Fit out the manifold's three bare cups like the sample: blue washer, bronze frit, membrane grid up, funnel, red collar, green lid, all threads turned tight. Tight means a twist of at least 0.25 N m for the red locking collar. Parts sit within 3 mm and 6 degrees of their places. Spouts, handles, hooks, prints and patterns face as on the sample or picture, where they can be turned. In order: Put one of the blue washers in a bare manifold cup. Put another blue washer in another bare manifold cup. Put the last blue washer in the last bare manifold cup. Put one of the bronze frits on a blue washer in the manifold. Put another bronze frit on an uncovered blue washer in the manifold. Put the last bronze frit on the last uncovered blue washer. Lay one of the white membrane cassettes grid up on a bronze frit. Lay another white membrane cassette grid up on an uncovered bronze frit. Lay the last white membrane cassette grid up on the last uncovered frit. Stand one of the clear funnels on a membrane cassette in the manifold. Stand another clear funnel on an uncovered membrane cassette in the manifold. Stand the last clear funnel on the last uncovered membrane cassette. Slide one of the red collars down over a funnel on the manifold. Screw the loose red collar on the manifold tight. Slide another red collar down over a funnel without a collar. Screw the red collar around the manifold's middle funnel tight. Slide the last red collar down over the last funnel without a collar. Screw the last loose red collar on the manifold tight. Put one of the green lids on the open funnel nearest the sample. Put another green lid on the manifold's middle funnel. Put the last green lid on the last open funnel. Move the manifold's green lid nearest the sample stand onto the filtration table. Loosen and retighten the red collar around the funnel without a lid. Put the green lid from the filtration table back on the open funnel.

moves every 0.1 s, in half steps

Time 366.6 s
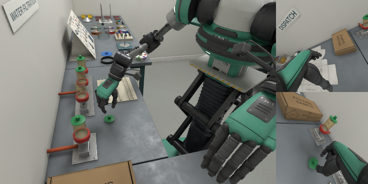C537 R475629393500600500433500425018t515522624i516566625m506544574r490540566l479539560e522589490 L551576306501600500582500558096t515512623i521394624m504394625r487393622l472396602e656532307

Rt500502500
Rt500508499i500495499m500500499r500500499
R500502500t499502500i499502500m501500500r499500500l500500501
R498516500t499501500
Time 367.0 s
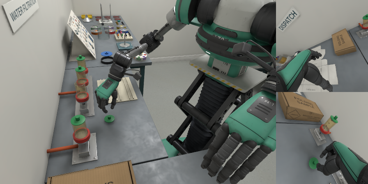C537 R475629393500600500434500425010t515528624i516562625m506544573r490540565l479539559e522588490 L551576306501600500582500558096t515512623i521394624m504394625r487393622l472396602e656532307

R498534500m500500501r500500501
R498542500
R498542500
R500534502
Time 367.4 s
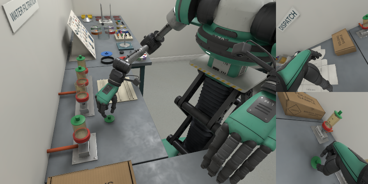C537 R474636393500600500434500425014t515526624i515567625m506544574r490540566l478539560e524590489 L551576306501600500582500558096t515512623i521394624m504394625r487393622l472396602e656532307

R500526502
R500516500
R498510500
R500504500
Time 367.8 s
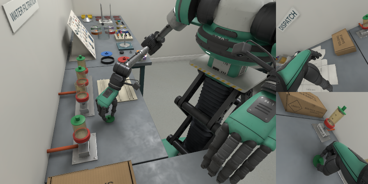C537 R474641393500600500434500425014t515526624i515567625m506544574r490540566l478539560e525591489 L551576306501600500582500558096t515512623i521394624m504394625r487393622l472396602e656532307

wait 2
R500500500
Rt500502500i500498500
Rt500504500i500495500
Ri500499500
Rt500504500i500501500
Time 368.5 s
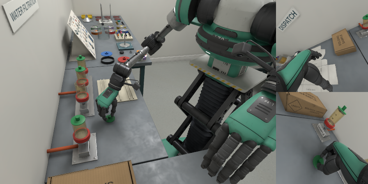C537 R474641393500600500434500425010t515529624i515565625m506544574r490540566l478539560e525591489 L551576306501600500582500558096t515512623i521394624m504394625r487393622l472396602e656532307

Rt500499500i500499500
Rt501503499i501494499m500500499r500500499l501500499
Rm500500497r500500497l501500497
hold
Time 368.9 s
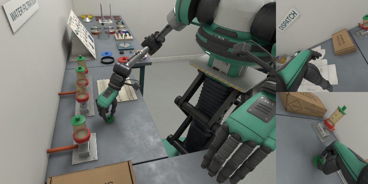C537 R474641393500600500434500425006t515531623i516561625m506544572r490540564l479539558e525591489 L551576306501600500582500558096t515512623i521394624m504394625r487393622l472396602e656532307

Rm500500497r500500497l500500497
Ri500499500m500500497r500501498l500501498
Rm500500497r500501498
Rt500501500i500499500l500501499
Rr500501499
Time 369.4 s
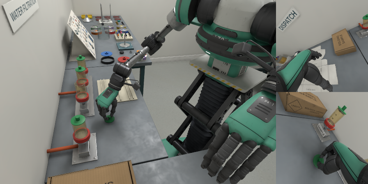C537 R474641393500600500434500425005t515532623i516560625m507544569r490541561l479540555e525591489 L551576306501600500582500558096t515512623i521394624m504394625r487393622l472396602e656532307

Rt500502500i500498500
R500498500
hold
R500496500t500503500
R500494500i500497499
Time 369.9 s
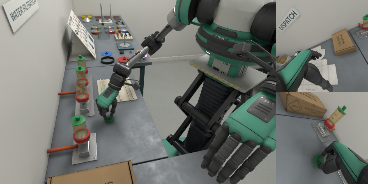C537 R474640393500600500434500425004t515533624i516559625m507544568r490541561l478540555e525591489 L551576306501600500582500558096t515512623i521394624m504394625r487393622l472396602e656532307

R500488500
R500478500t500503499
R498454500
R496430502
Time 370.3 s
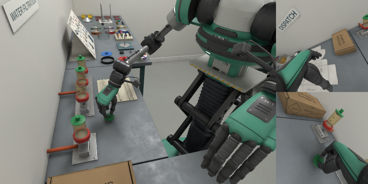C537 R474636393500600500434500425003t515533624i516559625m507544568r490541561l478540555e524590489 L551576306501600500582500558096t515512623i521394624m504394625r487393622l472396602e656532307

R492410505500502498500
R489400509
R479396513
R467400518500500500500
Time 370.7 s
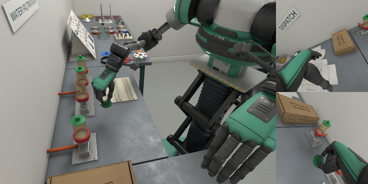C537 R471616394500600500433500426003t515533624i516559625m507544568r490541561l478540555e518585490 L551576306501600500582500558096t515512623i521394624m504394625r487393622l472396602e656532307

R454410525
R438420534
R424440541
R415458548500502500500
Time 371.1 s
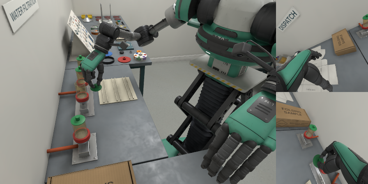C537 R459600401500600500433500426003t515533624i516559625m507544568r490541561l478540555e512579490 L551576306501600500582500558096t515512623i521394624m504394625r487393622l472396602e656532307

R415472548
R421480543
R440494532
R459506523
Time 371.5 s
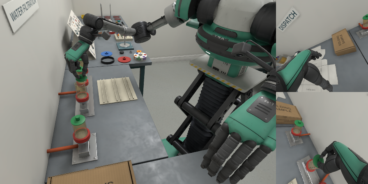C537 R444596409501600500432500426003t515533624i516559625m507544568r490541561l478540555e509574490 L551576306501600500582500558096t515512623i521394624m504394625r487393622l472396602e656532307

R481508511
hold
hold
hold
hold
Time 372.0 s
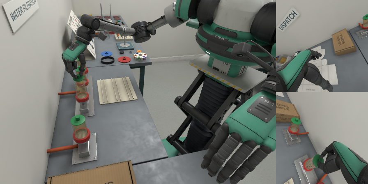C537 R441597410500600500432500426003t515533624i516559625m507544568r490541561l478540555e508574490 L551576306501600500582500558096t515512623i521394624m504394625r487393622l472396602e656532307

R500508498499500490500
R498516498501500482500
R496518498501500478500
R494516498501500480500
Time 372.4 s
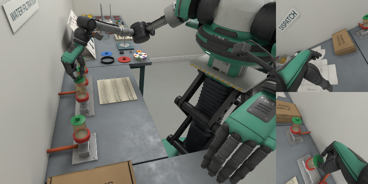C537 R441600410510599500433507426003t515533624i516559625m507544568r490541561l478540555e507574487 L551576306501600500582500558096t515512623i521394624m504394625r487393622l472396602e656532307

R496512498
R496510500500500496500
R496506502
R496504500500500504500
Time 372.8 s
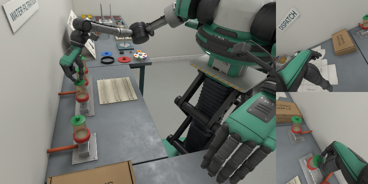C537 R440602410516599500433511426003t515533624i516559625m507544568r490541561l478540555e506574485 L551576306501600500582500558096t515512623i521394624m504394625r487393622l472396602e656532307

R500504500501500516500
R506506500500500524500
R508506499499500522500
R508508499499500514500t500504499
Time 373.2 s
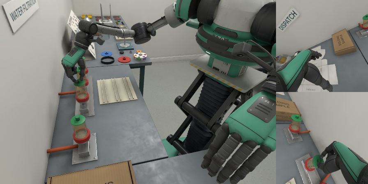C537 R441603410503600500432502426004t515533624i516558625m507544568r490541561l478540555e509575489 L551575306501600500582500558096t515512623i521394624m504394625r487393622l472396602e656532307

hold
R502504500
hold
hold
Rt500501500i500499500
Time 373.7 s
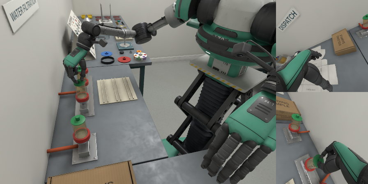C537 R441604410500600500432500426003t515533624i516559625m507544568r490541561l478540555e510576490 L551576306501600500582500558096t515512623i521394624m504394625r487393622l472396602e656532307

Rt500499500i500499500
Ri500501500
Rt500499500
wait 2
R500490500t500498500i499503500
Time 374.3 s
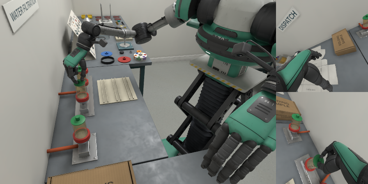C537 R441604410500600500432500426005t515532624i516559625m507544568r490541561l478540555e510576490 L551576306501600500582500558096t515512623i521394624m504394625r487393622l472396602e656532307

R500476502500502500500t500490500i499511500m500500502r500500502l500500501
R504454506500510500500t500485500i499517500r500499503l500499502
R513444515500520500500t500483501i500518501m500500502l501499503
R535472540500526502500m500500502r500500502
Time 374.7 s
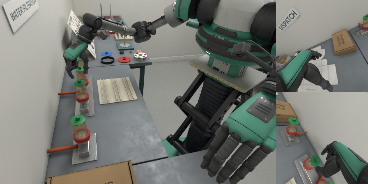C537 R443595412500600500426500433031t515516624i515578625m507544570r490540564l479539558e509574491 L551576306501600500582500558096t515512623i521394624m504394625r487393622l472396602e656532307

R554512565500530500500m500500504r500500502l500500502
R567542576502532500500
R565550576500532500500l500500501
R565556574500532500500
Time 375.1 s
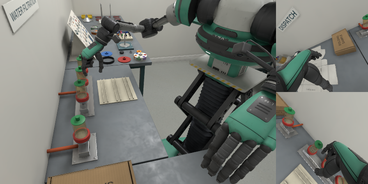C537 R455603427499600499413499451036t515512625i515581626m507544574r490540565l479539559e520574508 L551575306501600500582500558096t515512623i521394624m504394625r487393622l472396602e656532307

R563558572502532498500
R558558566502532498500
R552556559502528498500
R539548544502522500500
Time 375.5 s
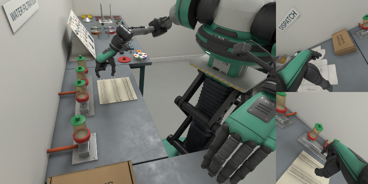C537 R466614440500600500405500470036t515512625i515581626m507544574r490540566l479539559e535575518 L551576306501600500582500558096t515512623i521394624m504394625r487393622l472396602e656532307

R524538529500516500500
R511522513
hold
R500500500502500500500
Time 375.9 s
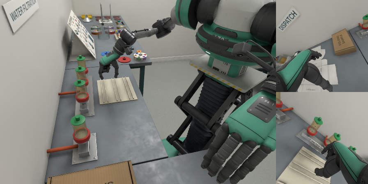C537 R468618443500600500403500475036t515512625i515581626m507544574r490540566l479539559e540577520 L551576306501600500582500558096t515512623i521394624m504394625r487393622l472396602e656532307

R500500500
hold
hold
hold
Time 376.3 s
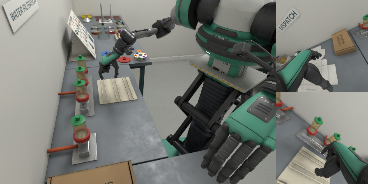C537 R468618443500600500403500475036t515512625i515581626m507544574r490540566l479539559e540577520 L551576306501600500582500558096t515512623i521394624m504394625r487393622l472396602e656532307

hold
hold
hold
hold
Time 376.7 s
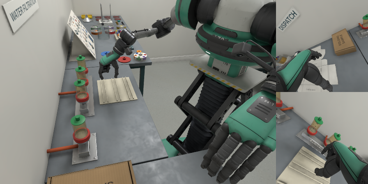C537 R468618443500600500403500475036t515512625i515581626m507544574r490540566l479539559e540577520 L551576306501600500582500558096t515512623i521394624m504394625r487393622l472396602e656532307

done
